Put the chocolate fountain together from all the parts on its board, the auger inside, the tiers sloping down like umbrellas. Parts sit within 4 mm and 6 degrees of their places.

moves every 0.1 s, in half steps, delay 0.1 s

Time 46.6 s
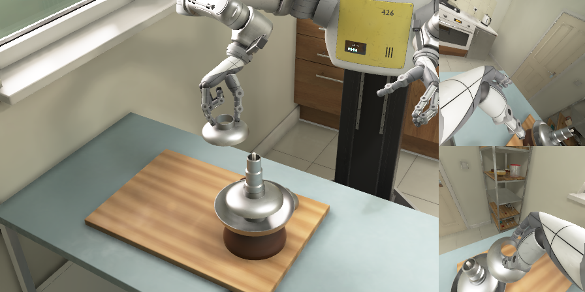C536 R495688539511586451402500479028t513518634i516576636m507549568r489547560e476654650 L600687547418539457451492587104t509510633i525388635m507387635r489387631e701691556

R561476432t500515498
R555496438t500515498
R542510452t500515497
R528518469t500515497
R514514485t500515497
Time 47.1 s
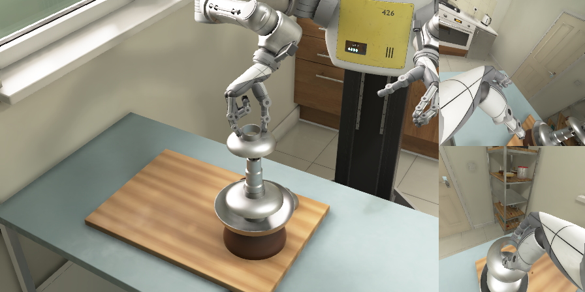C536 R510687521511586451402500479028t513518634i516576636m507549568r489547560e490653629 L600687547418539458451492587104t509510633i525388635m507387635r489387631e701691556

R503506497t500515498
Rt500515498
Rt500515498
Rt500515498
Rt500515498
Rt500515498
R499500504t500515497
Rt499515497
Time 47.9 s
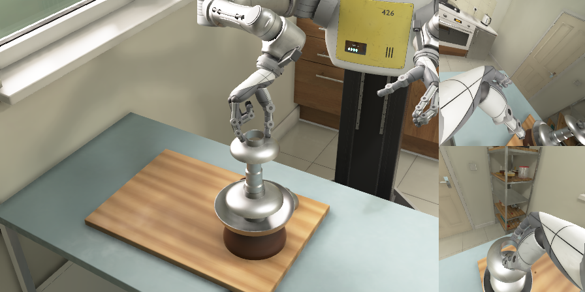C536 R511688521510586450402500479028t513518634i516576636m507549568r489547560e491654628 L600687547418539458451492587104t509510633i525388635m507387635r489387631e701691556

R499498504t499515497
Rt499515498
Rt499515498
R499502504t499515498
R499520504t499515498
R499540502t499515498
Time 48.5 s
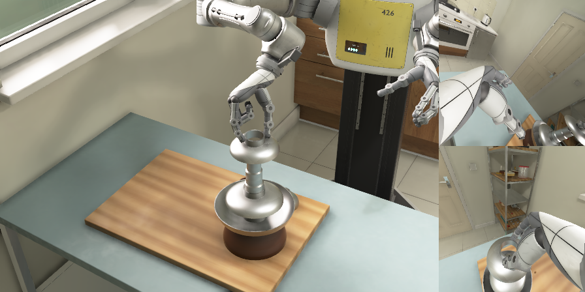C536 R510688521510586450402500479028t513518634i516576636m507549568r489547560e491654629 L600687547418539458451492587104t509510633i525388635m507387635r489387631e701691556

R497554503498500501500t499515497
R499558502t499515497
R501562504t499515497
R501564504t499515498
R501560504t499515498
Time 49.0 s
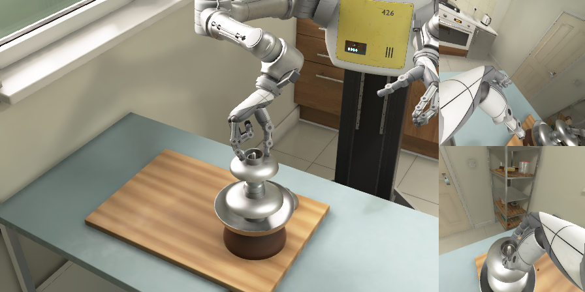C536 R510705521510586450402499479028t513518634i516576636m507549568r489547560e489663629 L600687547418539458451492587104t509510633i525388635m507387635r489387631e701691556

R499550502t499515498
R499538502t499515498
R501526504t499515497
R501514504t499515497
Rt499515497
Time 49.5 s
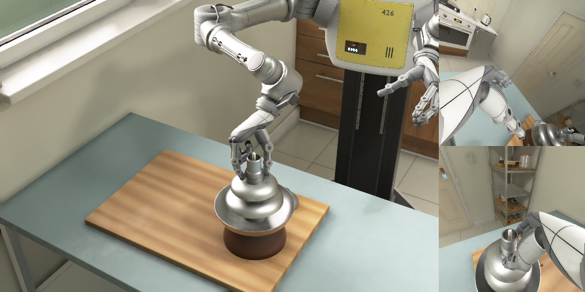C536 R510717521510586450402499479028t513518634i516576636m507549568r489547560e488668628 L600687547418539458451492587104t509510633i525388635m507387635r489387631e701691556

Rt499515498
Rt499515498
Rt499511499i502489498
Rt500504499i501496499
Rt500500499i500501500
Rt500499500
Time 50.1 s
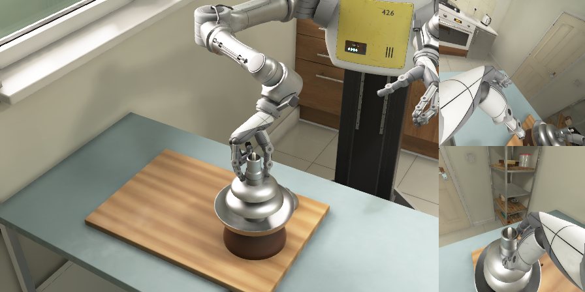C536 R510717521510586450402499479030t513517633i517578636m507549568r489547560e488668628 L600687547418539458451492587104t509510633i525388635m507387635r489387631e701691556

hold
Rt500499500i500501500
Rt500497500i500503500
Rt500496500i500505500
Rt500498500m500499503r500499502
Rt500501500i500504500m500498507r500497506
R500496506t500501501i500503500m500498508r500497507
R495482518t500497501i500506500m500499508r500498507
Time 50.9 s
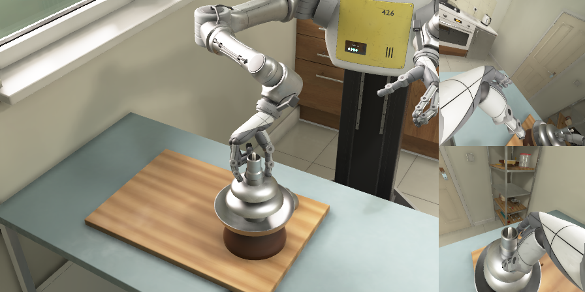C536 R510717521510586450402499479035t513514634i516584636m507547572r489545564e488668628 L600687547418539458451492587104t509510633i525388635m507387635r489387631e701691556

R493466533i500506500m500500505r500499505
R494460543t500498500m500501504
R498466549502500501500r500500502
R513482559506500500500
R530500566509500502500
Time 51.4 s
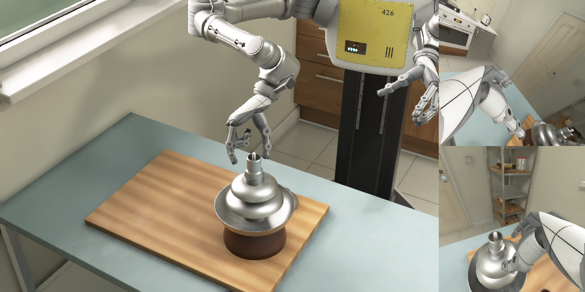C536 R510709533510586451402499479041t512511634i516590636m507547580r489543571e483662636 L600687547418539458451492587104t509510633i525388635m507387635r489387631e701691556

R544522571509500502500
R552542572511500501500t500499500i500499500
R555558567513502502500t500498500i500501500
R555568559513502502500t500503500i500496500m500500499
R550578548513500500500t500499500i500499500m500499500
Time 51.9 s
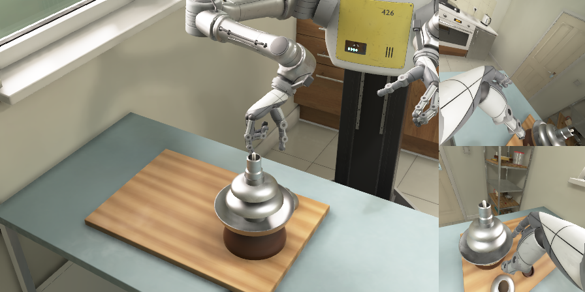C536 R523721551507591458402499480041t512511634i516590636m507547580r489544571e483665635 L600687547418539458451492587104t509510633i525388635m507387635r489387631e701691556

R542586538513500500500t501502500
R531586522511500501500t500499500i500498500m500500501
R520580511509500502500t500505499i500492499m500500499r500500499
R511562503507500502500t500499500i500500499m500501500r500500501
R506542498504500501500t500499500i500501500
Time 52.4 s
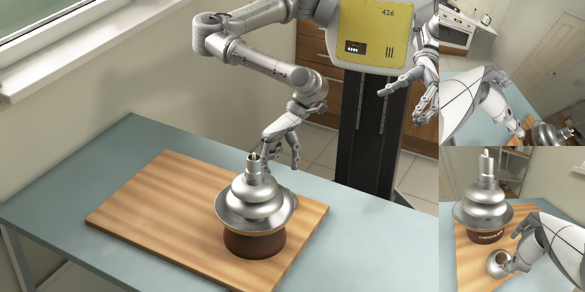C536 R530742556507594466402500480035t513514634i516583635m507547580r489544571e486675630 L600687547418539458451492587104t509510633i525388635m507387635r489387631e701691556

R502520499t500499500i500505500m500500501r500500501
hold
hold
hold
R502516499
R501534498t500501500i500498500
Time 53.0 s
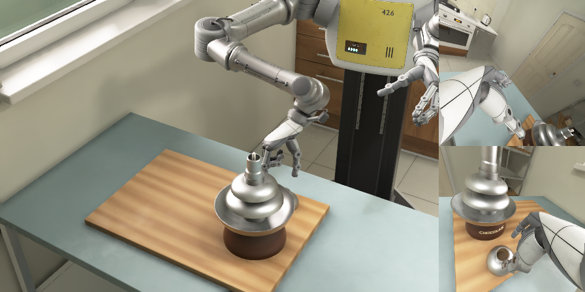C536 R531746556506594467402500480038t512513634i516588635m507547581r489543572e488679628 L600687547418539458451492587104t509510633i525388635m507387635r489387631e701691556

R501540496t500502500i500497500r500500499
R503540495499498498500t500507500i500493500m500500498r500500498
R503536497t500502500i500498500m500500499r500500499
R499526498498500501500t500502500i500496500r500500501
R500514500t500501500i500496500m500500501r500500501
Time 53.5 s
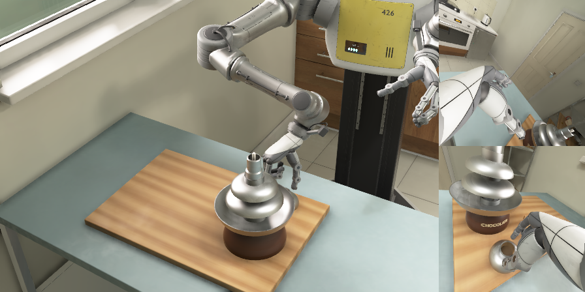C536 R532756554507594468402500479031t513517634i516583635m507547579r489544570e489684627 L600687547418539458451492587104t509510633i525388635m507387635r489387631e701691556

hold
Rt501503500i500496500
Rt501504500i500496500
Rt501504500
Rt501504500i500496500
Rt500499500i500501500
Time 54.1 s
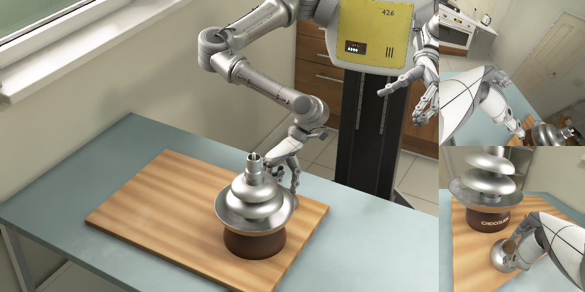C536 R531758554507594467402500479025t514521634i517577635m507547580r489543571e490685627 L600687547418539458451492587104t509510633i525388635m507387635r489387631e701691556

Rt500505499i500496499m500500499r500500499
Rt501511498i501490498m500500497r500500497
Rt501515497i501486497m500500496
R501494504t501513498r500500497
R504474507t501514497i502487497m500500497r500500497
R506448513t501514497m500500497r500500497
R510420520t501514497m500500497r500500497
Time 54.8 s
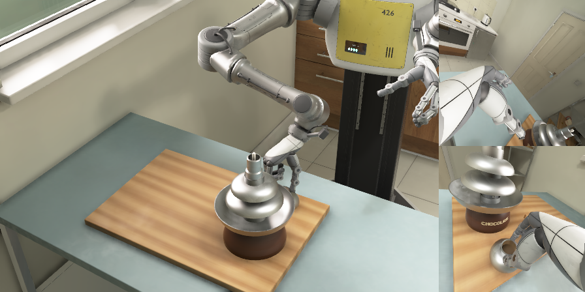C536 R532756554507594467402500479022t514523634i516575635m507547576r489544567e489684627 L600687547418539458451492587104t509510633i525388635m507387635r489387631e701691556

R511400522t500513498m500500497r500501497
R509392516t500513498m500500497r500501497e495446506
R502390508t501513498m500500497r500501497e496448507
R497390497t501514497m500500497
R490388486t501514497m500501497r500501498
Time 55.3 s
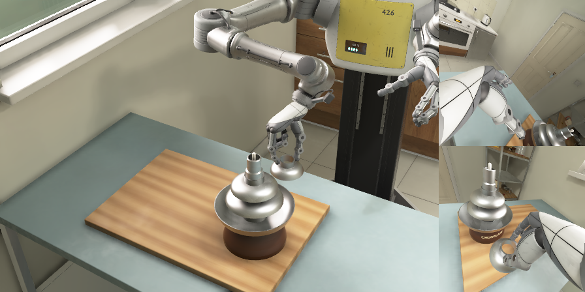C536 R534731558507594467402500479022t514523634i517575635m507547571r489545562e487670629 L600687547418539458451492587104t509510633i525388635m507387635r489387631e701690556

R485390477t501514497
R478394469t501513497m500501499r500502499
R474400460t501513497
R469406453t501513497
R463412444t501513498
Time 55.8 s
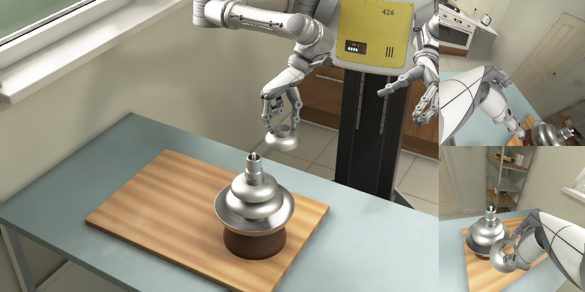C536 R528699549507594468402500479022t514523634i517575635m507548568r489547560e489652631 L600687547418539458451492587104t509510633i525388635m507387635r489387631e701690556

R459422437t501513498
R454438430t501513498
R453456426t501514497
R454486430t501514497
R459512439t501514497
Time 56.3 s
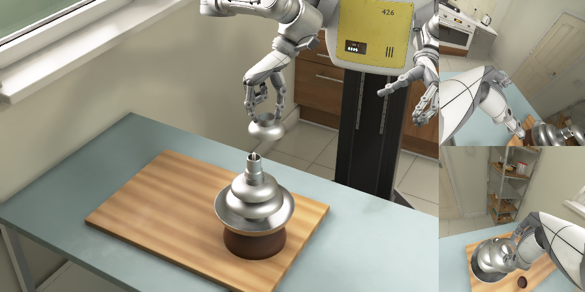C536 R518683532507595468402501479022t514523634i517575635m507548568r489547560e495647627 L600687547418539458451492587104t509510633i525388635m507387635r489387631e701690556

R468526455t501513497
R480526475t501513497
R491516490t501513497
Rt501514498
Rt501514498
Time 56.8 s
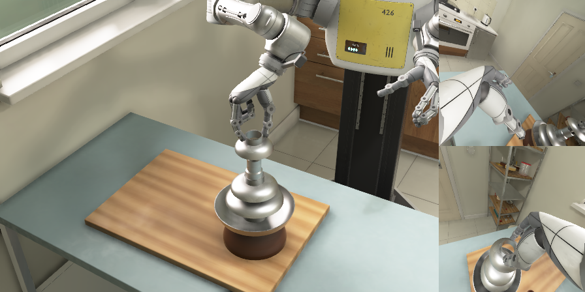C536 R510688521507594468402500479022t514523634i517575635m507548568r489547560e498650623 L600687547418539458451492587104t509510633i525388635m507387635r489387631e701690556

Rt501514498
R499504502t501514497
R499520504t501514497
R500538506t501514497
R500550506t501513497
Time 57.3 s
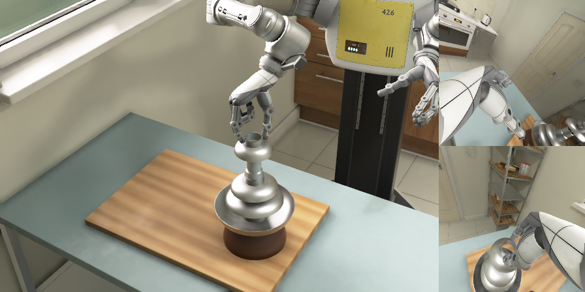C536 R510690521507594467402500479022t514523634i517575635m507548568r489547560e497651623 L600687547418539458451492587104t509510633i525388635m507387635r489387631e701690556

R499554504498500499500t501513497
R499552504t501513497
R499544504t501514497
R501536504t501514497
R501526502t501514497i501487497
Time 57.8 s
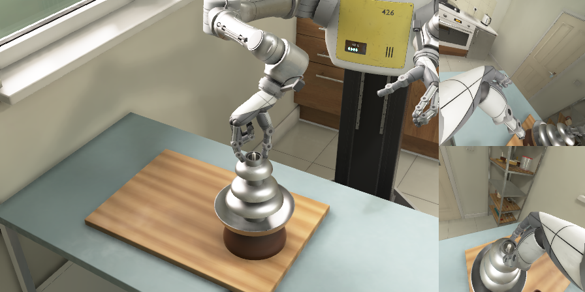C536 R510704521507594466402500480022t514523634i517575635m507548568r489547560e495658623 L600687547418539458451492587104t509510633i525388635m507387635r489387631e701690556

R501512502t501514497
Rt501514497
Rt501513498
Rt501513498
Rt501510498i501490498
Rt500504499i500497499
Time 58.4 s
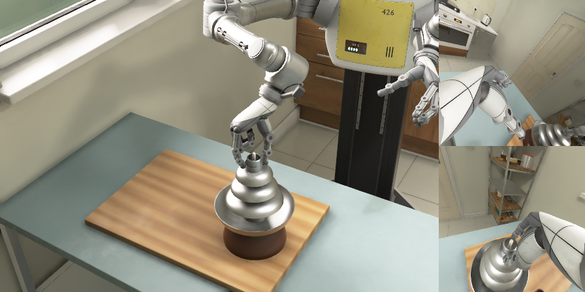C536 R510707521507594466402500480023t514523634i517576635m507548568r489547560e495660623 L600687547418539458451492587104t509510633i525388635m507387635r489387631e701690556

Rt500500499i500501500
Rt500499500
Ri500501500
Rt500499500i500501500
Rt500498500i500502500
hold
R499494504i500502500m500500501r500499501
R497478511t499496500i500506500m500499506r500498505
R497458518t499493500i500509500m500498508r500497507
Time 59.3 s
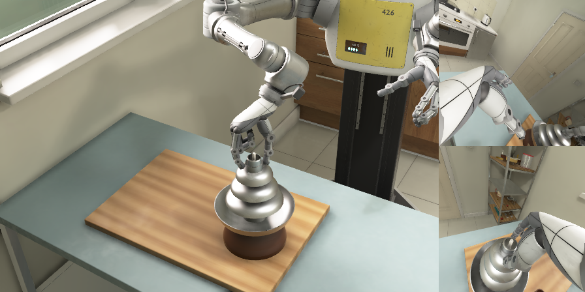C536 R510707521507594466402500479028t514519634i517579635m507548568r489546561e494659623 L600687547418539458451492587104t509510633i525388635m507387635r489387631e701690556

R497450524m500498508r500497507
R496452528i500505500m500500506r500499506
R495470539m500501504e483494520
R496494551502500501500
R492524565r500500501
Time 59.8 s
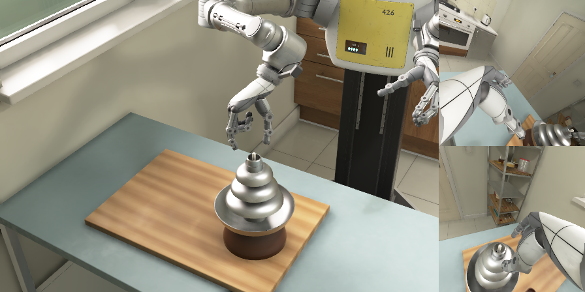C536 R509697529507594466402500480039t512513634i516589635m507547579r489544570e489655630 L600687547418539458451492587104t509510633i525388635m507387635r489387631e701691556

R493546575t500499500i500502500
R494562579504500499500t500496500i500504500m500500501
R495570576
R496574572
R497576568
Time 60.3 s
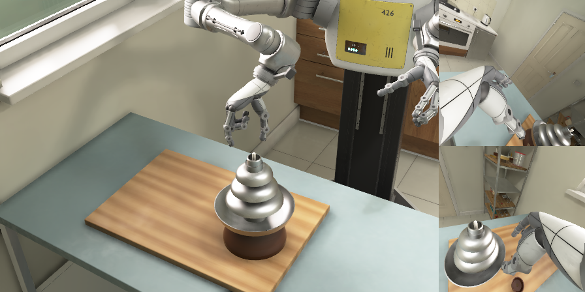C536 R508710547506594467402500480044t512510634i516592635m507547580r489543571e480659640 L600687547418539458451492587104t509510633i525388635m507387635r489387631e701691556

R498580565504500501500
R497580561
R497584559
R499584552504500499500
R500580542
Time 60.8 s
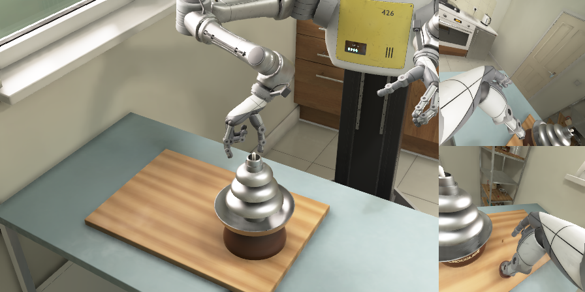C536 R507732564506595468402499480045t512509633i516593635m507547580r489543571e474668649 L600687547418539458451492587104t509510633i525388635m507387635r489387631e701691556

R500574529
R501556516
R502538508
R502518501
hold
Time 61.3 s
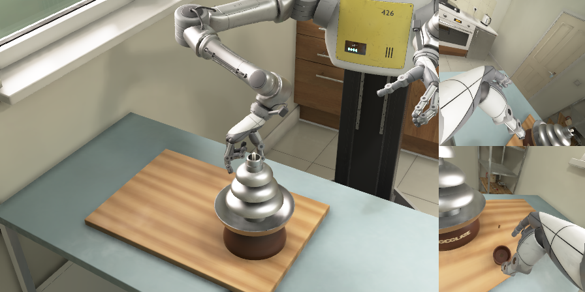C536 R507750570506595470402500480045t512509633i516593635m507547580r489543571e472678651 L600687547418539458451492587104t509510633i525388635m507387635r489387631e701691556

hold
hold
R502516499
R503532497501500502500t500501500i500498500
R503540495t500503500i500495500
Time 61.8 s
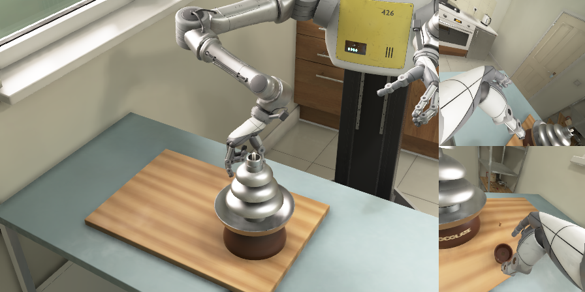C536 R507754570506595470402500479045t512509633i516592635m507547580r489543571e473680650 L600687547418539458451492587104t509510633i525388635m507387635r489387631e701691556

R503540495t500508500i500491500m500500497r500500498
R503536497t501502500i500497500m499500500r500500501
R502526499t501503500i500496500r500500501
R502514499t500502500i500495500m500500501
Ri500496500
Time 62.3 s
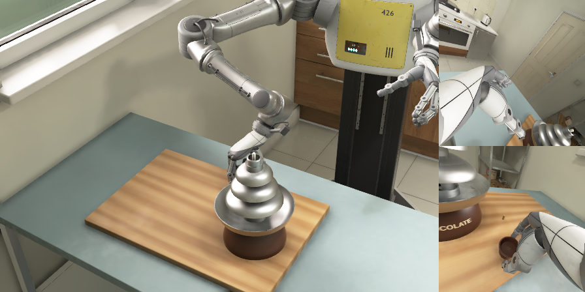C536 R508763568506595470402500480036t513514634i516585635m506547580r489543571e474685648 L600687547418539458451492587104t509510633i525388635m507387635r489387631e701691556

R501498502i500496500
Rt501503500i500496500
hold
Rt501503500i500496500
Rt501503500i500496500
Rt501504500
Ri500496500
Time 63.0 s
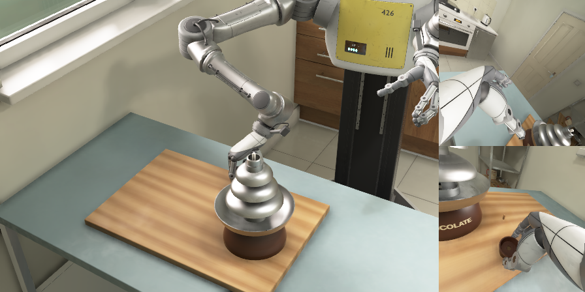C536 R508763568506595470402499480026t513519634i517577635m507547580r489543572e475685648 L600687547418539458451492587104t509510633i525388635m507387635r489387631e701691556

Ri500497500r500500499
Rt500506500i500493499m500500498r500500497
Rt500510499i501490498m500500496
R501494502t500510499r500500497
R500474500t501512498i502488497m500500497r500500497
R501448496t500512498i501488497m500500497r500500497
R503424489t500512498m500500497r500500497
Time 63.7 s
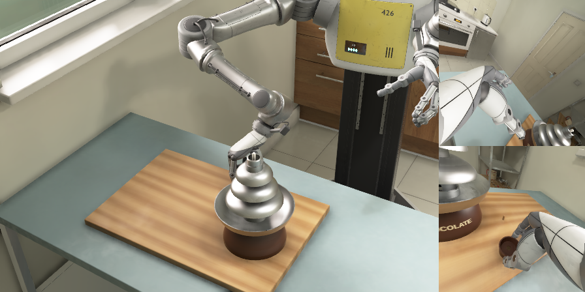C536 R508761568506595470402499480024t514521634i517575635m507547576r489544567e474684648 L600687547418539458451492587104t509510633i525388635m507387635r489387631e701691556

R503410480t501512498m500500497r500501497
R502404470t500512498m500500497r500501497
R502404464t500512498m500500497r500501497
R503406462t500512498m500500497
R504406457t500512498m500501497r500501498
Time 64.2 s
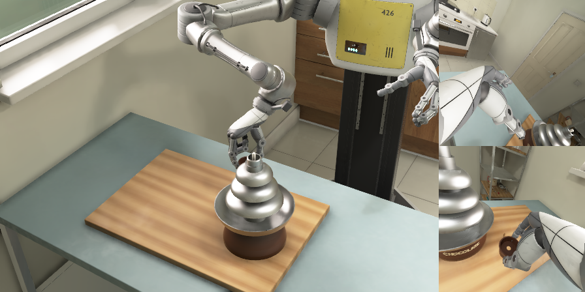C536 R508735560506595470402499480024t514521634i516575635m507547570r489545562e476669645 L600687547418539458451492587104t509510633i525388635m507387635r489387631e701691556

R504408455t500512498
R503410453t500512498r500501499
R504412451t500512498r500501499
R506414448499500498500t500512498
R505416446t500512498
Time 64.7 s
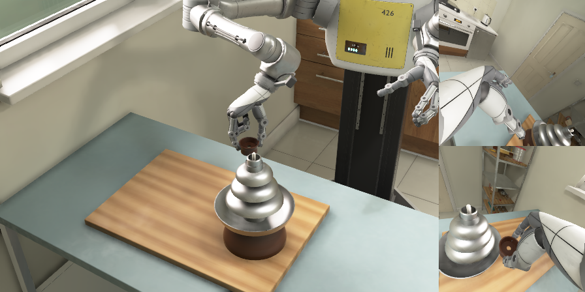C536 R509710547506595471402500480024t514521634i516575635m507548568r489546560e482658637 L600687547418539458451492587104t509510633i525388635m507387635r489387631e701691556

R504420443498500501500t500512498
R504426436t500512498
R506436434t500512498
R505458438t500512498
R503482445t499512498
